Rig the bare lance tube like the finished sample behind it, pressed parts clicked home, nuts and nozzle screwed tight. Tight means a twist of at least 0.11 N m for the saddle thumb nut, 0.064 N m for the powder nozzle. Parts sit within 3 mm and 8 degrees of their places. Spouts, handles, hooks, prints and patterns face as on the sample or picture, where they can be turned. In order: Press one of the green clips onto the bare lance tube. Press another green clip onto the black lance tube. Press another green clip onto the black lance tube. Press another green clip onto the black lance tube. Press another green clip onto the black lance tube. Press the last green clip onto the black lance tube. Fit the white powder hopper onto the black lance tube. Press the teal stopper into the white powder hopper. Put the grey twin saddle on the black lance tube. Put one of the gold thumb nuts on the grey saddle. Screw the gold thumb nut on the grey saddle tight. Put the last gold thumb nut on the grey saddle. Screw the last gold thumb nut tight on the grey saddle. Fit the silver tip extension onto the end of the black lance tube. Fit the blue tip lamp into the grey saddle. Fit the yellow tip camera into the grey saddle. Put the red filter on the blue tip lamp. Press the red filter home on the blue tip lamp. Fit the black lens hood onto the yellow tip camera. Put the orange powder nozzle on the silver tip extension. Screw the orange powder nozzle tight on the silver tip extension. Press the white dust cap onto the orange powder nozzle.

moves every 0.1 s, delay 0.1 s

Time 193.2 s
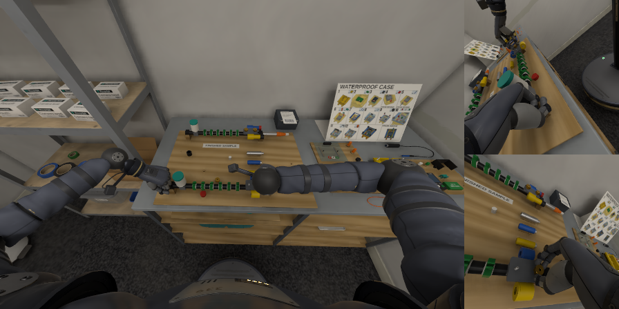C550 R530637328500600500542500591017t513530624i524561625m506563625r490542556l478542551e600581299 L432648327502600502400502503000t535435602i520458564m505460564r490463559l478463555e373587261 E502550

R495488503500494500500t502491500i500508500r500497503l501497503
R491486504500489500500t501494500r500498506l501498505 Lm501499502
R485488506500482499500t501498500r500499504
R479492507500476499500r500500503l500500502e501486505
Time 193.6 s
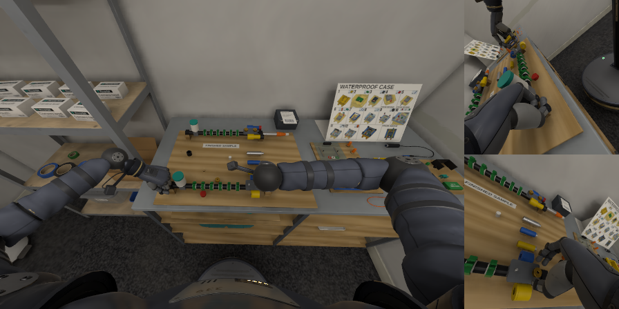C550 R528632328500600501534500594032t515522624i524569625m506569625r490540559l479539554e600578300 L432648327502600502400502503000t535435602i520458564m505460564r490463559l478463555e373587261 E502550

R476496508500473500500t500501500r500500502l500500502e500485505
R475499509499473500500t500501500r500500502
R475501509499472500500r500500502
R475502510500472501500r500500502l500500502 Lm499499503
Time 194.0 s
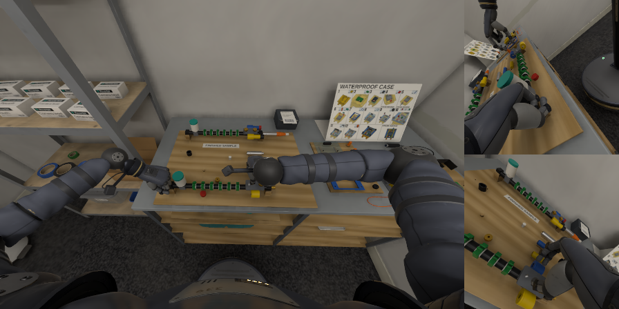C550 R519629331501600500497500600032t515523624i524570625m506570625r490540563l478539557e600572302 L432648327502600502400502503000t535435602i520458564m506460564r490463559l478463555e373587261 E502550

R475503510500473501500r500500502
R474504509500473500500r500500502
R473505509500472500500l501500501e492492507
R474507509500472500500e488489509
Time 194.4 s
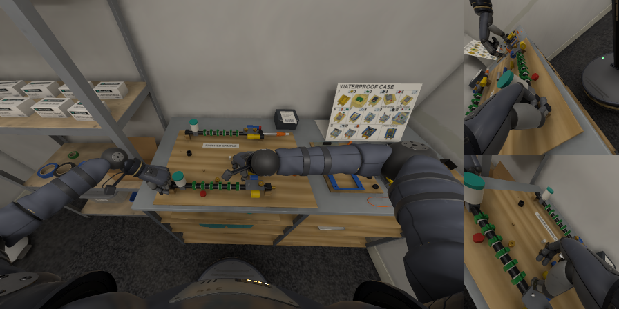C550 R506630335501600500452500588032t515523624i524570625m506570625r490540565l478539559e597569305 L431648327502600502400502503000t535435602i520458564m505460564r490463559l478463555e373587261 E502550

R474509509500473500500
R474511509499473500500
R475513509499472501500
R476516509500472501500
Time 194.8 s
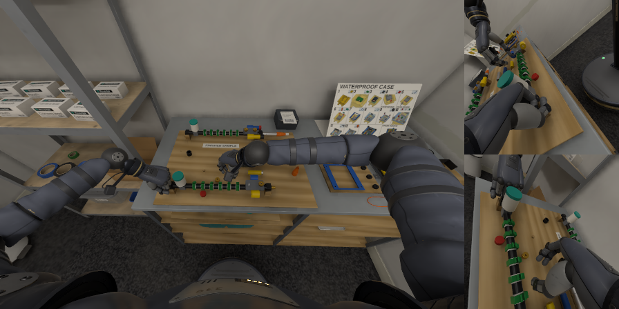C550 R495634338501600500421501561032t515523624i524570625m506570625r490540566l479539559e589565309 L432648327502600502400502503000t535435602i520458564m505460564r490463559l478463555e373587261 E502550

R478520508500474500500
R480522508500476500500 Lm500498502
R484519507500482501500
R490515504500488501500
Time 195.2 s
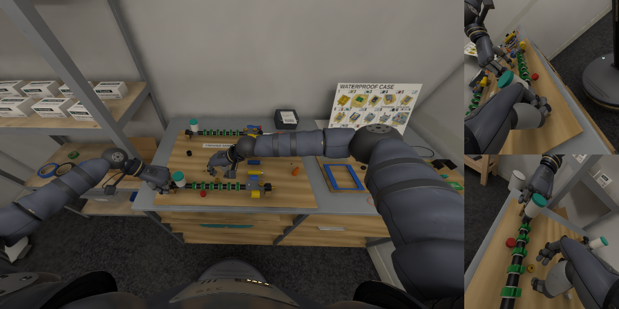C550 R486642341500600500404500528032t515523624i524570625m506570625r490540566l479539559e579567313 L432648327502600502400502503000t535435602i520458564m505460564r490463559l478463555e373587261 E502550

R495508502500494500500
R499503502500498500500 Lm501499502
hold
hold
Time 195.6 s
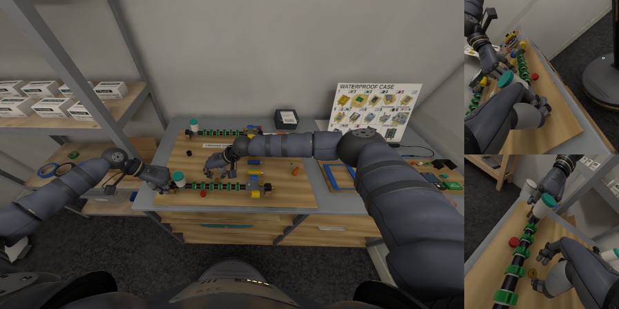C550 R484645342500600500402500520032t515523624i524570625m506570625r490540566l479539559e578569313 L432648327502600502400502503000t535435602i520458564m506459564r490463559l478463555e373587261 E502550

hold
hold
R500502501
hold
Lm499499503
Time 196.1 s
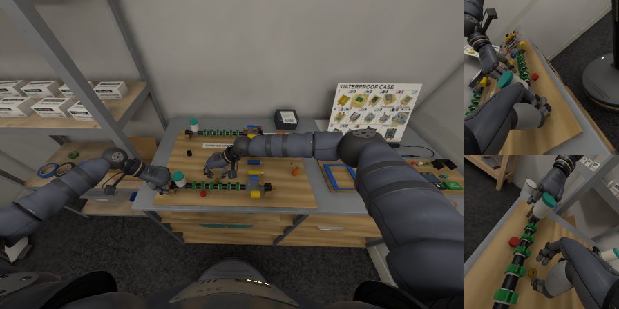C550 R484645342500600500402500520032t515523624i524570625m506570625r490540566l479539559e578569313 L432648327502600502400502503000t535435602i520458564m506460564r490463559l478463555e373587261 E502550

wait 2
R500504502 Lm500499503
R500507502
R499512501e497503500
R499515501 Lm500499502
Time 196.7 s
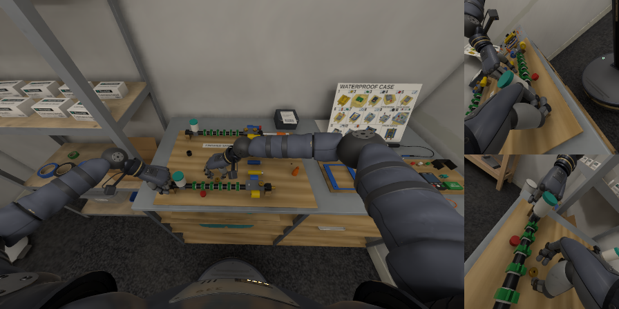C550 R484646342500600500402500520032t515523624i524570625m506570625r490540566l479539559e578570313 L432648327502600502400502503000t535435602i520458564m505460564r490463559l478463555e373587261 E502550

R499514502
R500510502
R500505502
hold
